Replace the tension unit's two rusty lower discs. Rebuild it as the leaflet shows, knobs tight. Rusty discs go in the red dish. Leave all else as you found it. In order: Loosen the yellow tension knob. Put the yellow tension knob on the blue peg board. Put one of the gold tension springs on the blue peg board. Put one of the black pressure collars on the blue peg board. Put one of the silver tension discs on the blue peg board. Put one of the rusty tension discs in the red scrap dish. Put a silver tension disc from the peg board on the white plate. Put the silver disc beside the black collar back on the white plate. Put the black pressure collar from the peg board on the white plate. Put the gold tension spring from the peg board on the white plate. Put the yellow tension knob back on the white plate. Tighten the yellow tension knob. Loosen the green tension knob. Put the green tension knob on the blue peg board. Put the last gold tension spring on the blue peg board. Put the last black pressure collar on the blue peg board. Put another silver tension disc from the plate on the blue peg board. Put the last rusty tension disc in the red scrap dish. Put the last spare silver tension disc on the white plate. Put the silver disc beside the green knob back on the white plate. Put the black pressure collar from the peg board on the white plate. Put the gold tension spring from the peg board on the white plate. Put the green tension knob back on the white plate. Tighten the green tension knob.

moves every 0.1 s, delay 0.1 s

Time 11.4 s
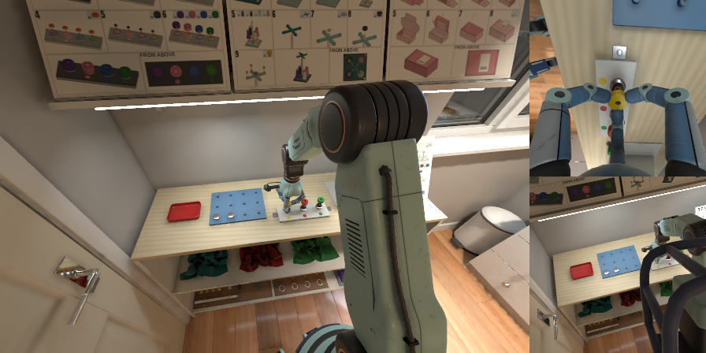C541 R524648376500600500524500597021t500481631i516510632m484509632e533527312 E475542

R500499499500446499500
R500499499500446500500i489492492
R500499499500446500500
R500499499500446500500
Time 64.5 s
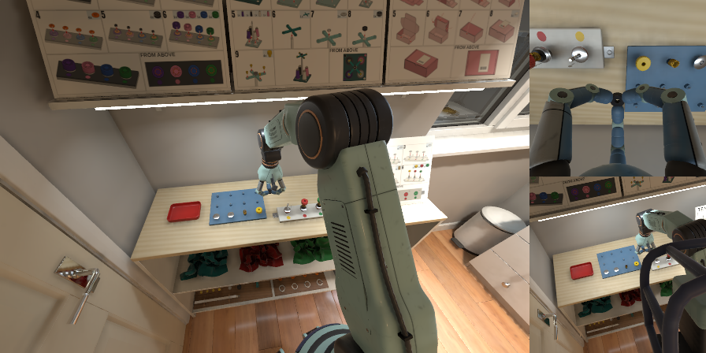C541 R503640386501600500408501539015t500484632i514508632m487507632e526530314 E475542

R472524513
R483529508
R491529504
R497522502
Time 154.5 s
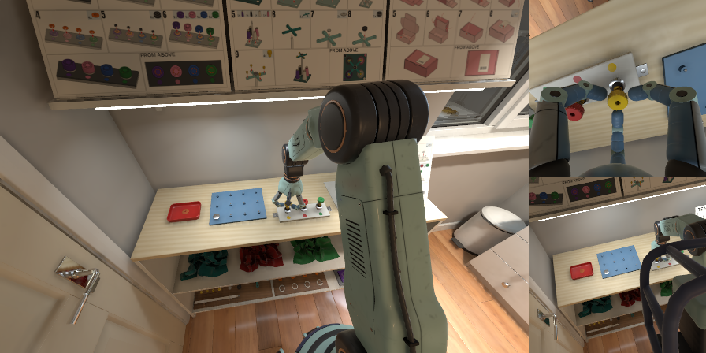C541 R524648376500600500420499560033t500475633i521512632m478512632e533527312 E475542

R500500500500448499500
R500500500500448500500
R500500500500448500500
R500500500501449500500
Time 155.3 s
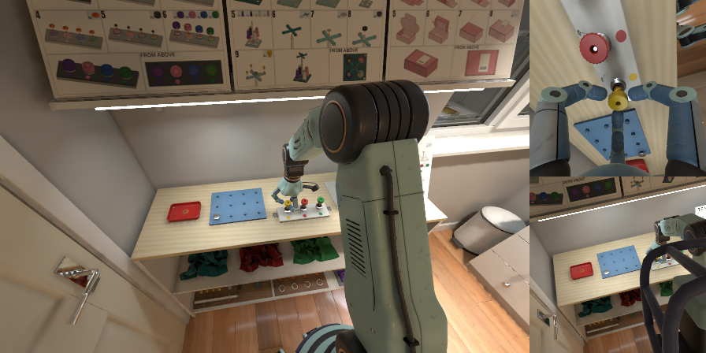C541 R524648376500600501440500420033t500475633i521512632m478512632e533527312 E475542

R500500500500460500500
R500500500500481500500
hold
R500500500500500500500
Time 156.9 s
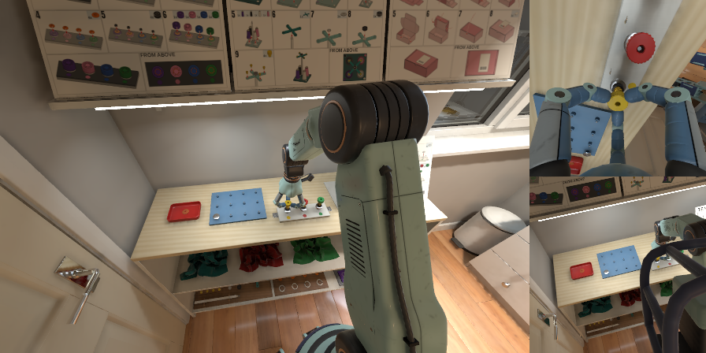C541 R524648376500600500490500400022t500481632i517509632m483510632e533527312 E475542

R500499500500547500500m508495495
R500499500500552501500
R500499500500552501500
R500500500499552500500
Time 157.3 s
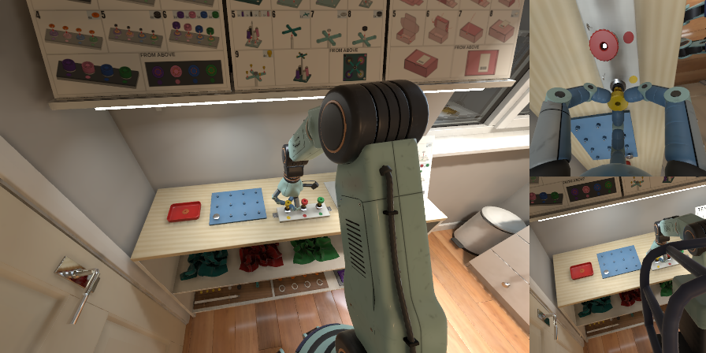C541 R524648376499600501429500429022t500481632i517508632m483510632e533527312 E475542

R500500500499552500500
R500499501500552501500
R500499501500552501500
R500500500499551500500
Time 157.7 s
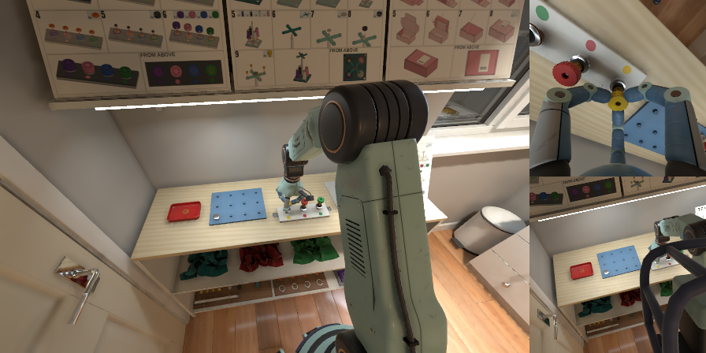C541 R524648376500600500400500491022t500481632i517508632m484510632e533527312 E475542

R500500500499552500500i491498495m506494495
R500499501500552500500
R500499501500553501500
R500500501500553501500
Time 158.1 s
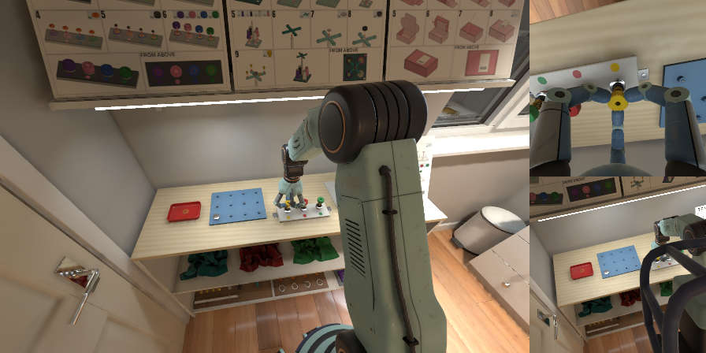C541 R524648376500600500422500563022t500481632i517508632m483509632e533527312 E475542

R500500501500552500500
R500499500500551500500
R500499500500551501500
R500500501500552501500
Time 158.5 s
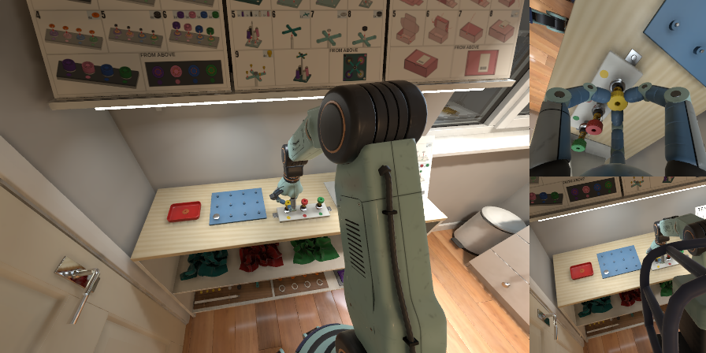C541 R524648376500600500490500599022t500481632i517509632m483509632e533527312 E475542

R501500500499552501500
R500499500499551501500
R500500500500551500500
R500500500500552500500
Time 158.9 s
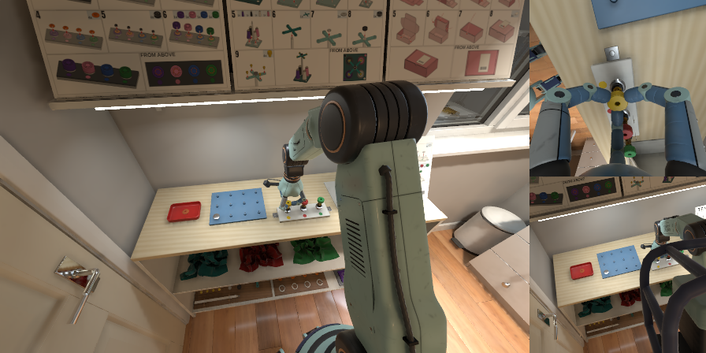C541 R524648376499600500570501572022t500481632i517509632m483509631e533527312 E475542

R500499500500553500500
R500500500500552500500
R500500500500551501500
R500499500500553501500
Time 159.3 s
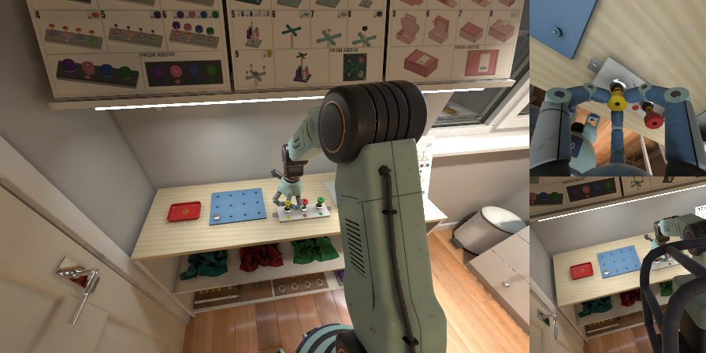C541 R524648376500600500599500512022t500481632i516509631m483509631e533527312 E475542

R500499500500551500500
R500500500499552500500
R500500500499552501500
R500500500500552500500
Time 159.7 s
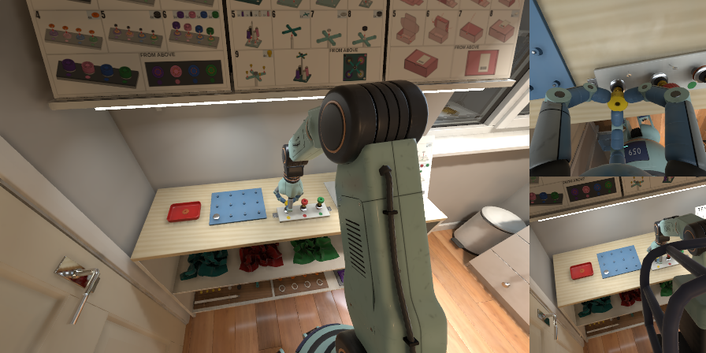C541 R524648376499600500572500431022t500481632i516509631m483509632e533527312 E475542

R500499500500541500500
R500499500500520500500
R500500500500505500500
hold
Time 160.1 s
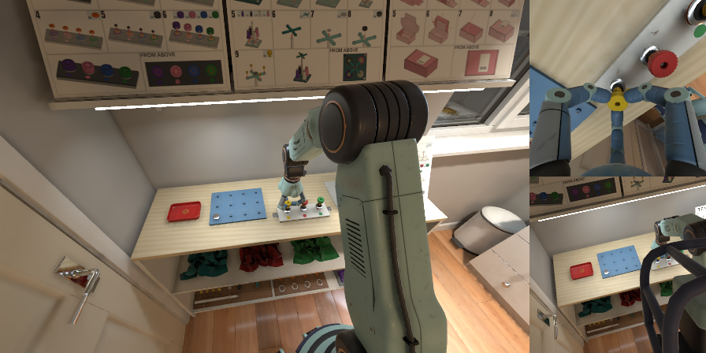C541 R524648376499600500533501406022t500481632i516509631m483509632e533527312 E475542

hold
Rt500502499i496498498m504497498
Rt500501500i499500500m501500500
Rt500498500i502501500m498501500
Rt500496500i503502500m497502500
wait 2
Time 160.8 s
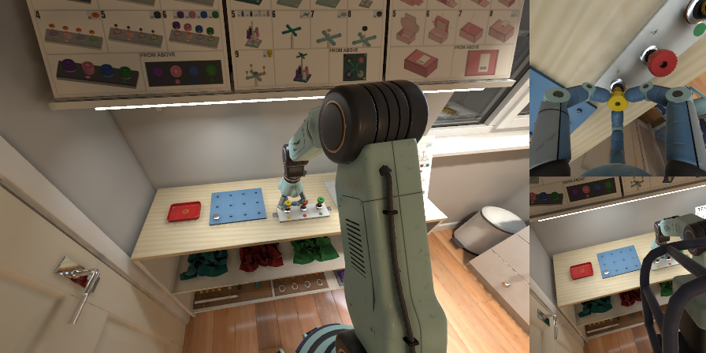C541 R524648376499600500533501406027t500479632i518510632m481511632e533527312 E475542

Rt500499500i501501500
Rt500499500
R500500500500488500500t500499501i501501501
R500499500500468500500
R500499500500454500500m499501501
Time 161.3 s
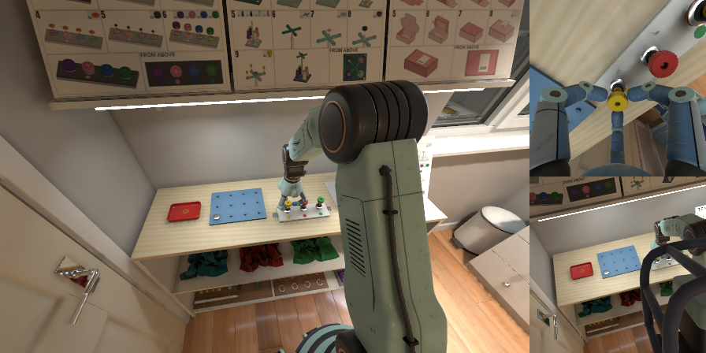C541 R524648376499600500540501408031t500476632i520511632m479511632e533527312 E475542

R500499500501449499500i501501500
R500500500501447499500
R499500500500448500500
R500500500500449500500
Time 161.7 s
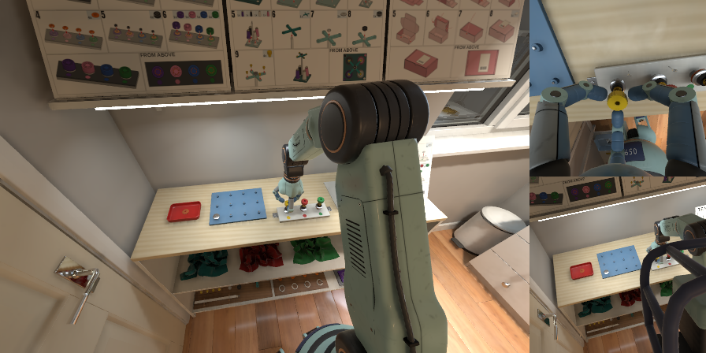C541 R524648376500600501591500459033t500476633i521512633m479512633e533527312 E475542

R500500500500449500500
R500500500500448500500
R500500500501448500500
R500500500501448500500
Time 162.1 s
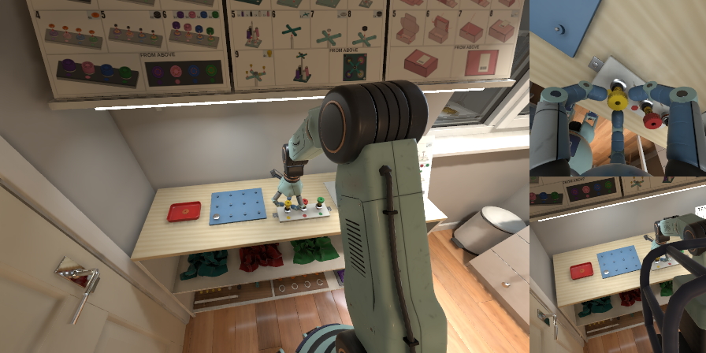C541 R524648376499600500594501534033t500476633i521512633m479512633e533527312 E475542

R500500500500448499500
R500500500500448499500
R500500500500448500500
R500500500500449500500
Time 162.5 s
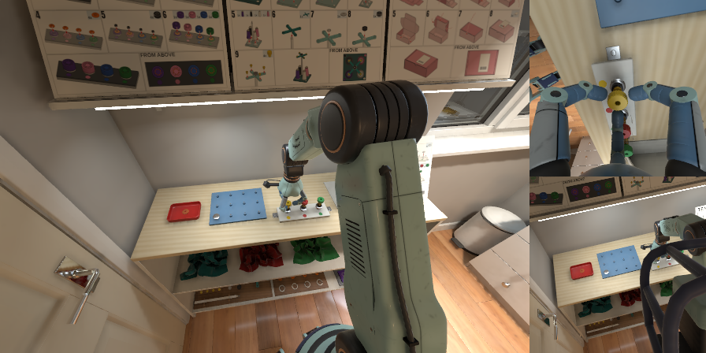C541 R524648376500600500533500594033t500476633i521512633m479512633e533527312 E475542

R500500500501448500500
R500500500501447499500
R500500500500449499500
R500500500500449499500
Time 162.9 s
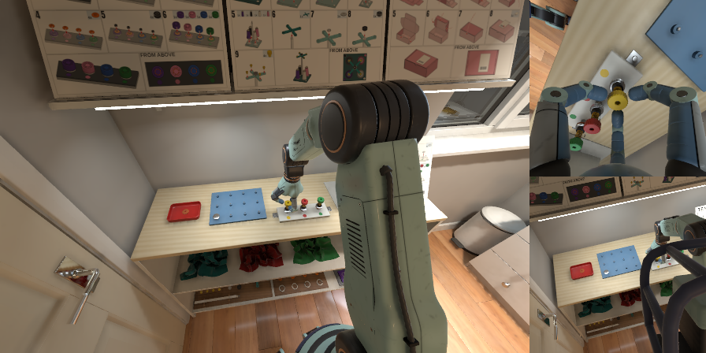C541 R524648376500600500466499594033t500476633i521512633m479512633e533527312 E475542

R500500500500448500500
R500500500500448500500
R500500500500448499500
R500500500501448499500
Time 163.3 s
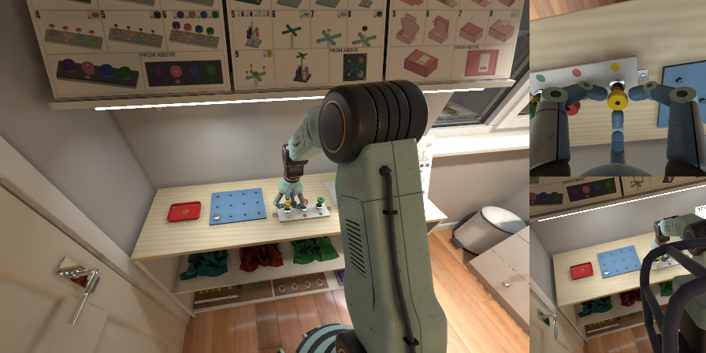C541 R524648376499600500410500543033t500476633i521512633m479512633e533527312 E475542

R500500500501449500500
R500500500500448500500
R500500500500448499500
R500500500500449499500
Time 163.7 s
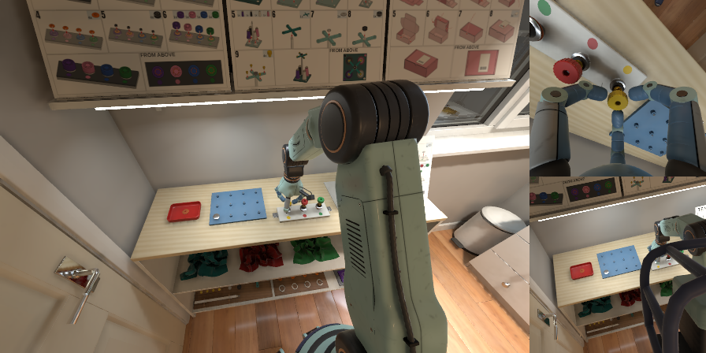C541 R524648376500600500406500466033t500476633i521512633m479512633e533527312 E475542

R500500500500449500500
R500500500501448500500
R500500500501448500500
R500499500500459500500
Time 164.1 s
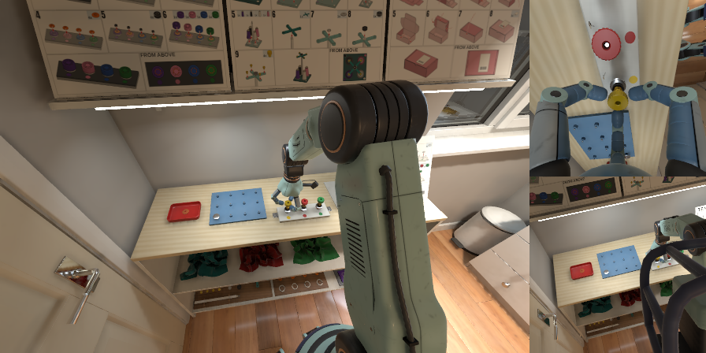C541 R524648376500600500456500410033t500476633i521512633m479512633e533527312 E475542

R500500500500481500500
R500500500500496500500
hold
hold
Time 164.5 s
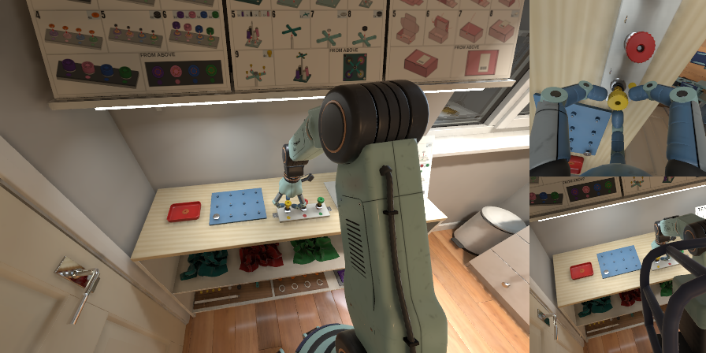C541 R524648376499600500492500400033t500476633i521512633m479512633e533527312 E475542

Rt500505500i496498500m505497500
hold
Rt500505500i496498500m505497500
Rt500501500i496497500m505497500
Rt500499499i500499500m501499499
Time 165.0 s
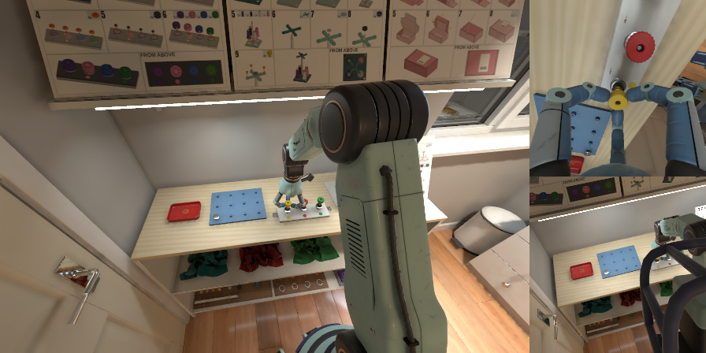C541 R524648376499600500491500400024t500480633i518510633m483510634e533527312 E475542

Rt500503498i495497497m506497496
Rt500507495i490495493m511494492
Rt500510494i487493491m514492490
R500500500500511500500t500507496i489495493m511493492
R500500500500532500500t500505497i492496495m509495494
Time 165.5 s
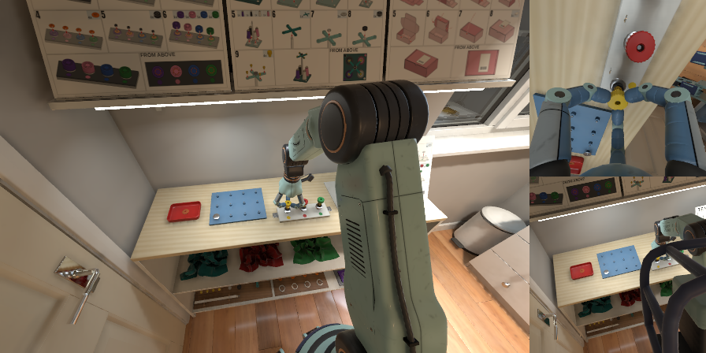C541 R524648376499600500489500401021t500481632i517509632m484509632e533527312 E475542

R500500500500547500500
R500499500500551500500i491495495m509494494
R500499500500551500500t500507497i490495494m511493493
R500500500499552501500t500508496i488494493m512493492
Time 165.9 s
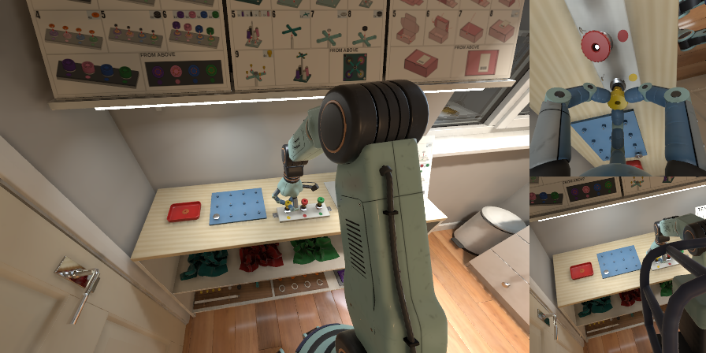C541 R524648376500600501429500430022t500481632i517509632m484509632e533527312 E475542

R500500500499552501500t500508495i488494492m513493491
R500500500500553500500
R500500500500552500500
R500500500500551501500
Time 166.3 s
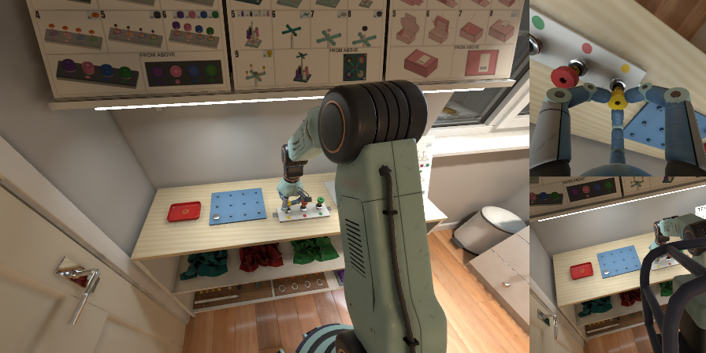C541 R524648376500600501400500501021t500481632i516509632m484509632e533527312 E475542

R500500500499552501500
R500500500499552501500
R500500500500551500500
R500500500500552500500
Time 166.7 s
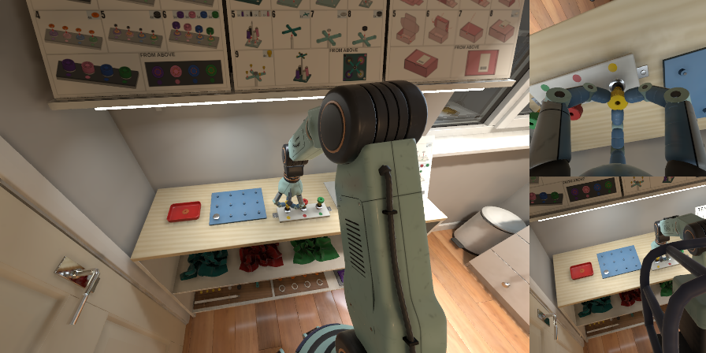C541 R524648376500600500429500571021t500481632i517509632m484509632e533527312 E475542

R500500500500552501500
R500500500500553501500
R500500500500551500500
R499500500499551500500
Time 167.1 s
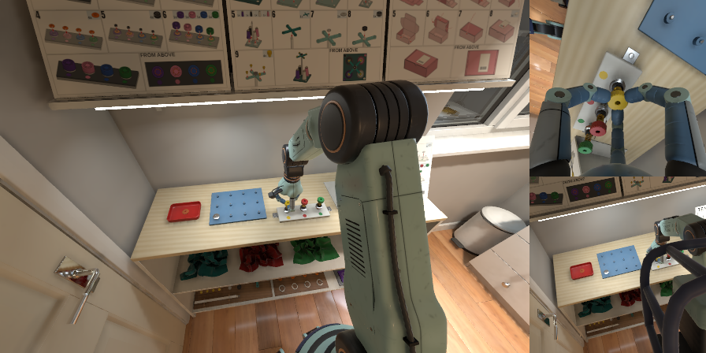C541 R524648376500600500509500600021t500481632i516509632m484509632e533527312 E475542

R499500500500552501500
R500500500500552501500
R500500500500551501500
R499500500500553500500i488493492m512492492
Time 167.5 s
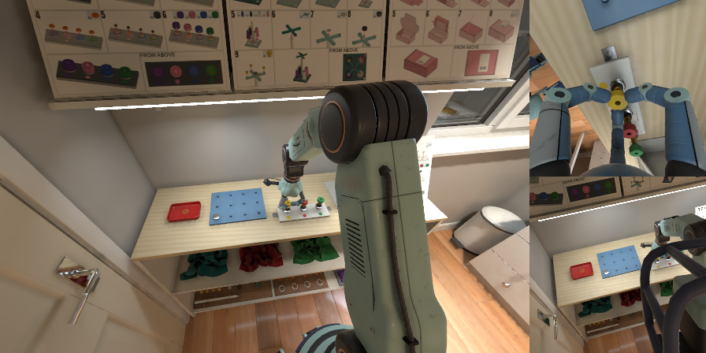C541 R524648376499600500570500572021t500481632i517509632m484509632e533527312 E475542

R499500500500553500500
R499500500500552501500
R500500501500551501500
R500500501500552500500
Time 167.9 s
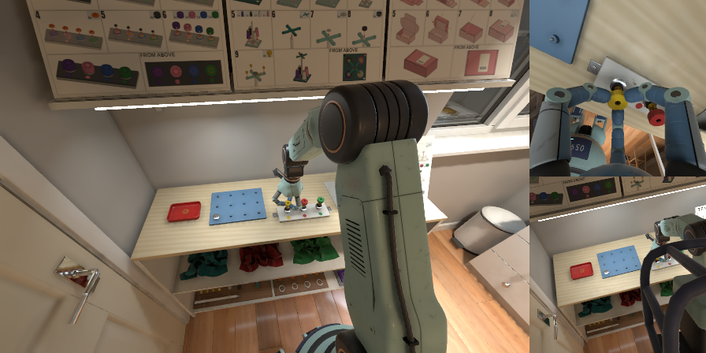C541 R524648376499600500600501502021t500481632i517509632m484509632e533527312 E475542

R499500501500553500500
R499500501500552501500i486496492m510490492
R500500501500552501500
R500500501499552500500i485498491m509488491
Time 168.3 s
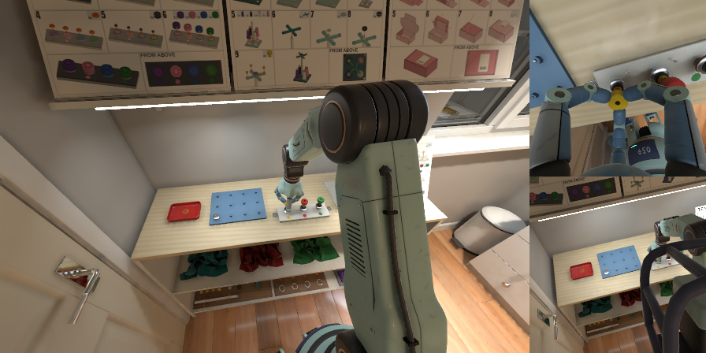C541 R524648376499600501572501431021t500481631i518506632m486511632e533527312 E475542

R500500501499541500500
R500500501500519500500
Ri485499491m508486491
R500500500500501500500
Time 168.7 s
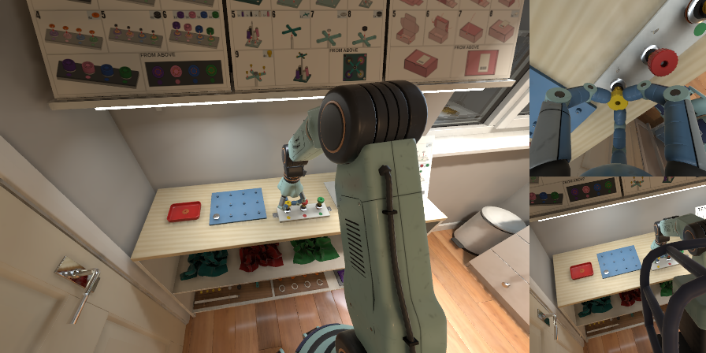C541 R524648376500600500533500406021t500481631i518506631m486512632e533527312 E475542

Ri484500491m508485491
Rt500504498i492499496m505494496
Rt500501500i500499500m501500500
Rt500498500i502501500m498501500
Rt500496500i503503500m496502500
Rt500495500i503503500m495501500
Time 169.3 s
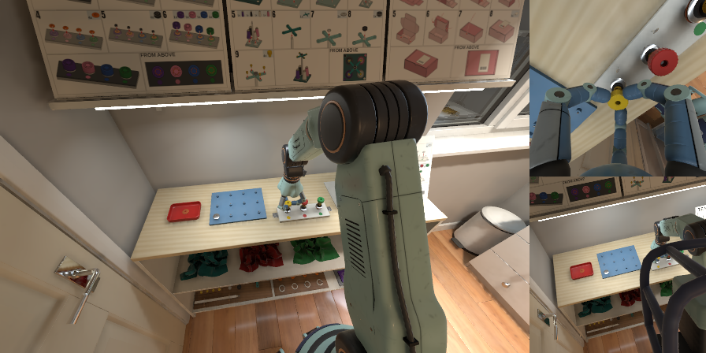C541 R524648376500600500533500406025t500480632i520506632m485513632e533527312 E475542

Rt500497500m497501500
Ri501503500m496500500
Rt500499500i500503500m497499500
R500497500i499503500
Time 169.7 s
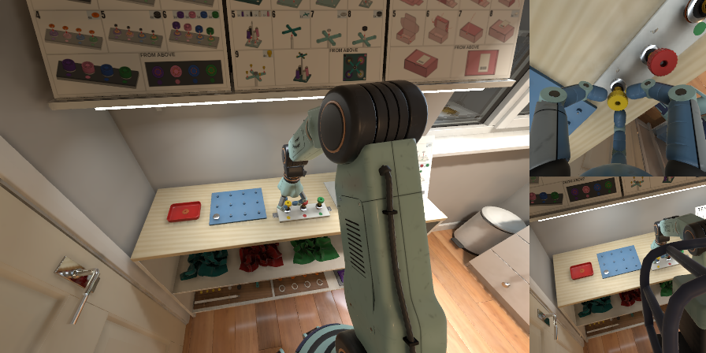C541 R524648376500600500533500406032t500476632i522508632m481514632e533527312 E475542

R500491500t500499501i500502501
R502482501500494500500i500502501
R505473501500484500500m499499500
R514474501500473500500
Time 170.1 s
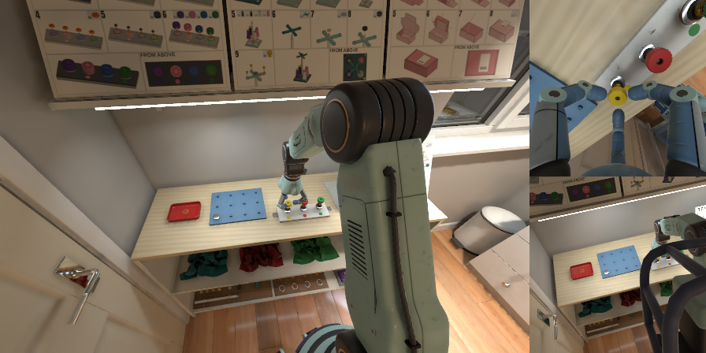C541 R524644376500600500536500407034t500475633i522512633m479513632e534525310 E475542

R526482503500466500500
R538491505500460499500
R547497507500453499500
R549500507500452499500
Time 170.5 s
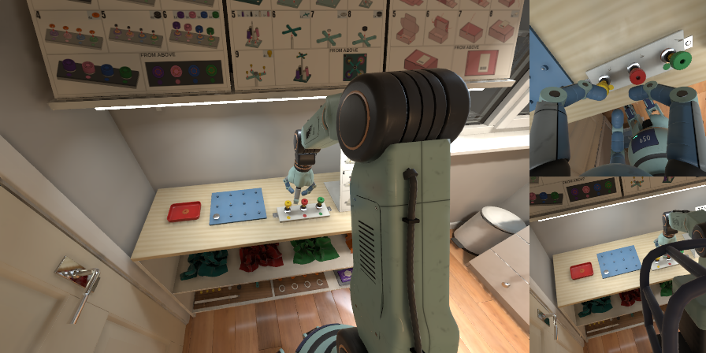C541 R535636377500600500575500434034t500475633i522512633m478512632e538522306 E475542

R546500506500456499500
R539502505500461499500
R528507504500469500500
R518510503500477500500
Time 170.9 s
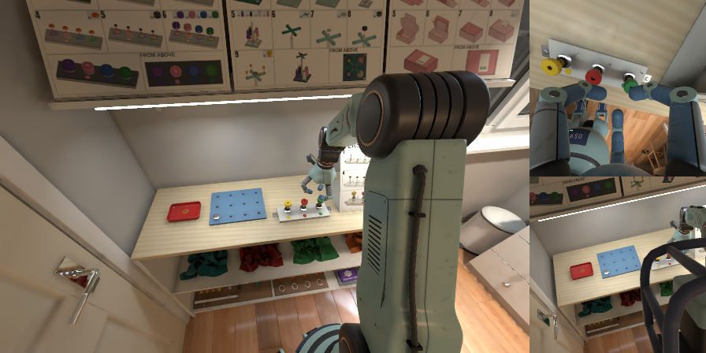C541 R556637380499600500600501500034t500475633i522512633m478512632e546524310 E475542

R508510501501486499500
R502508500501493499500
hold
hold
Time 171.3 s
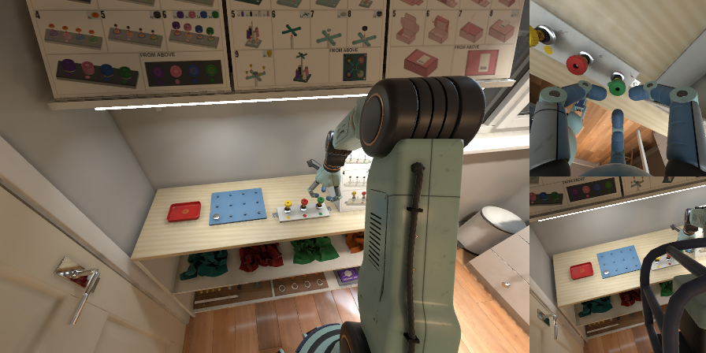C541 R559640380500600500598500518034t500475633i522512633m478512632e547525311 E475542

hold
R499505500
R499510501499500500500
R499513501
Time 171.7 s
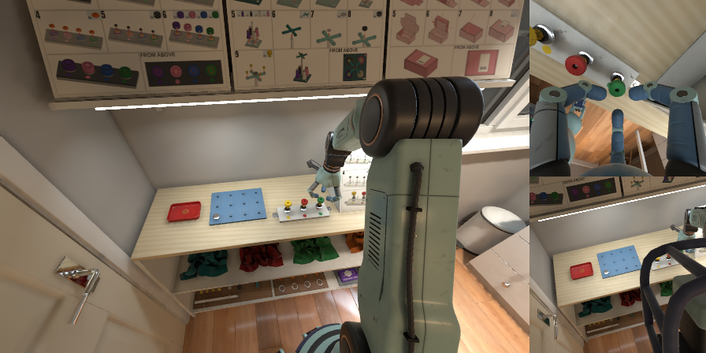C541 R559641380500600501598500519034t500475633i522512633m478512632e547526312 E475542

R499514501
R499512500
R500509500
R500505500
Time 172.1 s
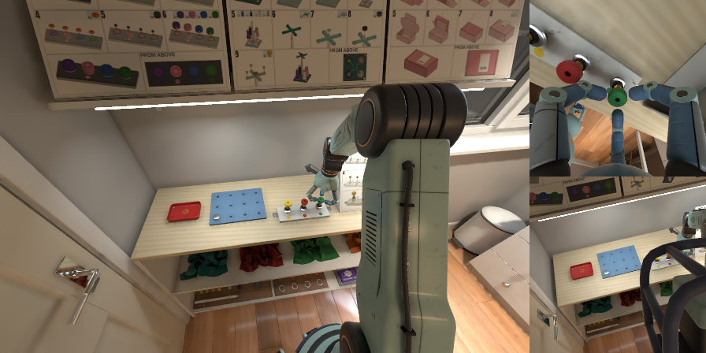C541 R559647380500600499598500519034t500475633i522512633m478512632e547528315 E475542

hold
hold
Rt500505500i495497500m504498500
hold
Rt500505500m504498500
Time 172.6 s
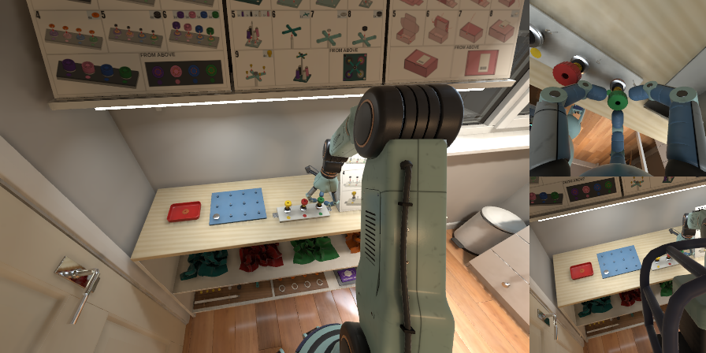C541 R559648380500600500598500519032t500476633i521512633m479512632e547529315 E475542

Rt500504500i495497500m504498500
Rt500498500i499500500m501500500
Rt500502498i495497497m505497497
Rt500506495i490494492m510494493
Rt500508495i488493491m511493492
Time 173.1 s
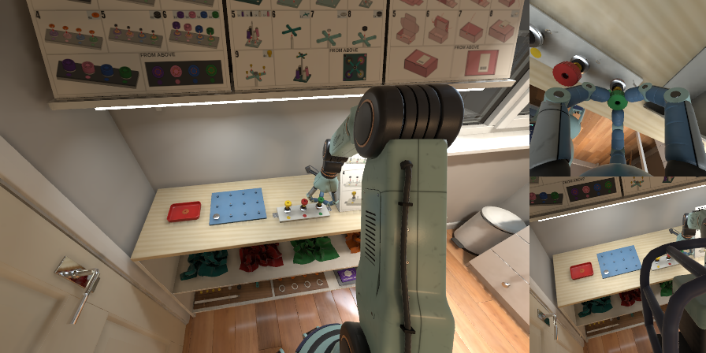C541 R559648380500600500598500519023t500480632i517509633m483510632e547529315 E475542

R500500500500496500500t500505497i491496494m508495495
R500499500500477500500
R500499500500457500500
R500499499500447500500t500505497i491494494m510496494
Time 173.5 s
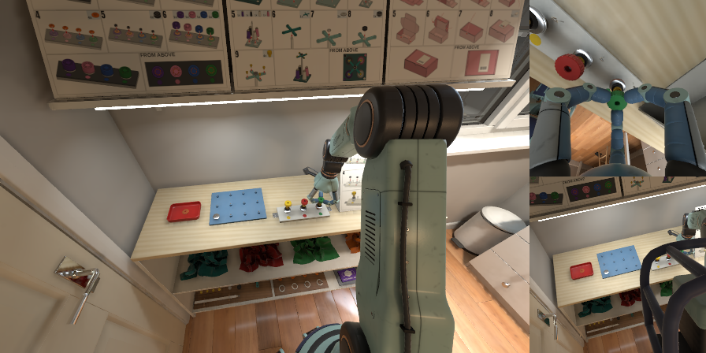C541 R559648380500600499591500541022t500481632i515510632m483508632e547529315 E475542

R500499499500446500500t500506496i490493493m511496493
R500499500500445500500t500507496i489492492m513495492
R500499500501445500500
R500499500501445500500
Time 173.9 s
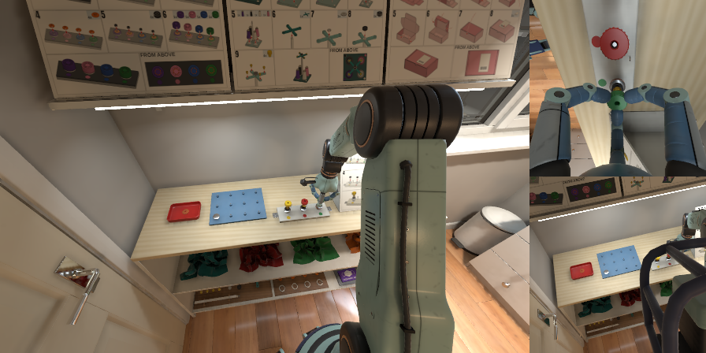C541 R559648380500600499531501595021t500481631i515509632m483509631e547529315 E475542

R500499500500446499500
R500499500500446499500
R500499500500446500500
R501499500500445500500
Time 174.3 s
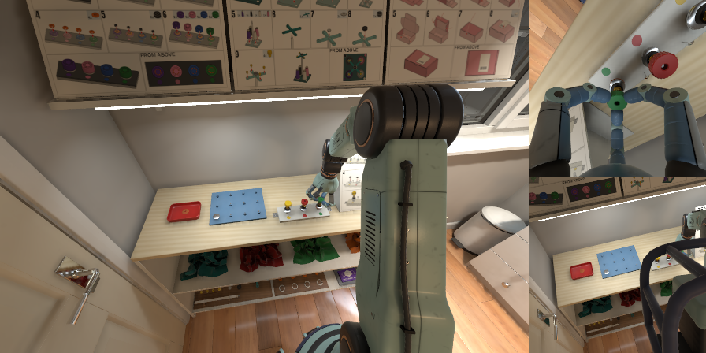C541 R559648380500600500444500583021t500481631i515509632m483509632e547529315 E475542

R501499500500444500500
R500499500500445500500
R500499500500446500500
R500499500500445499500
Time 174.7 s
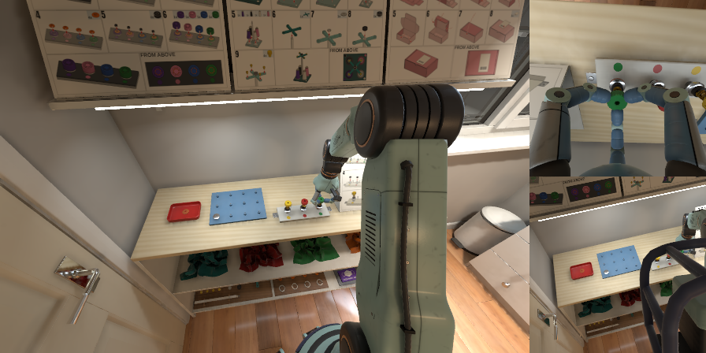C541 R559648380500600500401500514021t500481631i516509632m483509632e547529315 E475542

R500499501500445499500
R500499501500445500500
R500499501500444500500
R500499501500446500500m513496492
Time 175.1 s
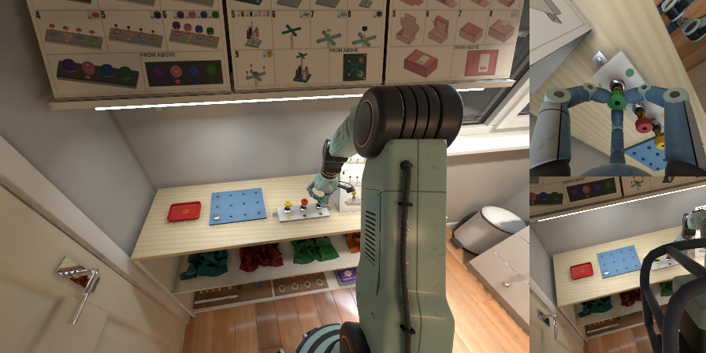C541 R559648380500600499417500445021t500481631i516509632m484509632e547529315 E475542

R500499501500449500500
R500499501501468500500
R500499501501488500500
hold
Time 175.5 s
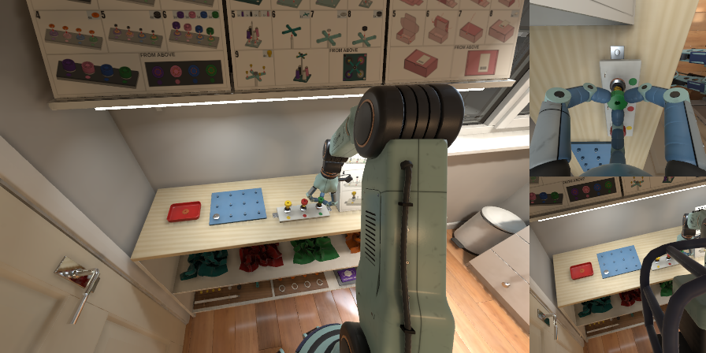C541 R559648380500600500462500408021t500481631i516509632m484509632e547528315 E475542

hold
Rt500505497i491494494m510496494
Rt500502499i497498498m504499498
Rt500499500i501500500m499500500
Rt500497500i502501500m497501500
Rt500496500i503502500m497502500
hold
